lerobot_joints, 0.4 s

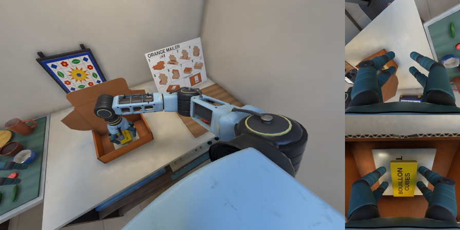R joints 62 19 -73 84 63 -93 -21, 487 -49 37, 0 0 -100, 17 99 0, 65, tips 19 -41 131, 19 40 131, -19 40 131, -19 -41 131. L joints 101 66 -96 103 107 -84 -94, 470 262 201, 0 -26 -97, 64 74 -20, 30, tips 19 23 131, 19 -23 131, -19 -23 131, -19 23 131. Torso joints 736. Base. Head -40 52. Camera 112 -47 579, 47 -40 -79, -64 -77 0
{"right_j1.pos": 61.7, "right_j2.pos": 19.0, "right_j3.pos": -73.3, "right_j4.pos": 83.5, "right_j5.pos": 62.7, "right_j6.pos": -93.1, "right_j7.pos": -20.5, "right_grip.pos": 58, "right_thumb_x.pos": 18.6, "right_thumb_y.pos": -40.9, "right_thumb_z.pos": 131.4, "right_index_x.pos": 18.6, "right_index_y.pos": 40.5, "right_index_z.pos": 131.0, "right_middle_x.pos": -18.6, "right_middle_y.pos": 40.3, "right_middle_z.pos": 130.9, "right_ring_x.pos": -18.6, "right_ring_y.pos": -40.6, "right_ring_z.pos": 131.0, "left_j1.pos": 100.9, "left_j2.pos": 66.1, "left_j3.pos": -96.1, "left_j4.pos": 102.6, "left_j5.pos": 107.2, "left_j6.pos": -83.8, "left_j7.pos": -93.9, "left_grip.pos": 27, "left_thumb_x.pos": 18.6, "left_thumb_y.pos": 22.9, "left_thumb_z.pos": 131.0, "left_index_x.pos": 18.6, "left_index_y.pos": -23.0, "left_index_z.pos": 131.1, "left_middle_x.pos": -18.6, "left_middle_y.pos": -22.8, "left_middle_z.pos": 131.2, "left_ring_x.pos": -18.6, "left_ring_y.pos": 23.1, "left_ring_z.pos": 130.7, "t1.pos": 736.4, "forward.pos": 0.0, "left.pos": 0.0, "turn_left.pos": 0.0, "pan.pos": -39.9, "tilt.pos": 52.0}

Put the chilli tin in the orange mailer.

{"right_j1.pos": 64.4, "right_j2.pos": 19.6, "right_j3.pos": -70.9, "right_j4.pos": 86.8, "right_j5.pos": 65.2, "right_j6.pos": -97.8, "right_j7.pos": -18.9, "right_grip.pos": 59, "right_thumb_x.pos": 18.6, "right_thumb_y.pos": -40.9, "right_thumb_z.pos": 131.4, "right_index_x.pos": 18.6, "right_index_y.pos": 40.7, "right_index_z.pos": 131.0, "right_middle_x.pos": -18.6, "right_middle_y.pos": 41.1, "right_middle_z.pos": 130.9, "right_ring_x.pos": -18.6, "right_ring_y.pos": -41.5, "right_ring_z.pos": 131.0, "left_j1.pos": 100.9, "left_j2.pos": 66.1, "left_j3.pos": -96.1, "left_j4.pos": 102.6, "left_j5.pos": 107.2, "left_j6.pos": -83.8, "left_j7.pos": -93.9, "left_grip.pos": 26, "left_thumb_x.pos": 18.6, "left_thumb_y.pos": 23.4, "left_thumb_z.pos": 131.2, "left_index_x.pos": 18.6, "left_index_y.pos": -23.0, "left_index_z.pos": 131.6, "left_middle_x.pos": -18.6, "left_middle_y.pos": -23.2, "left_middle_z.pos": 131.7, "left_ring_x.pos": -18.6, "left_ring_y.pos": 23.5, "left_ring_z.pos": 130.8, "t1.pos": 736.4, "forward.pos": 0.1, "left.pos": 0.0, "turn_left.pos": 0.0, "pan.pos": -39.9, "tilt.pos": 52.0}
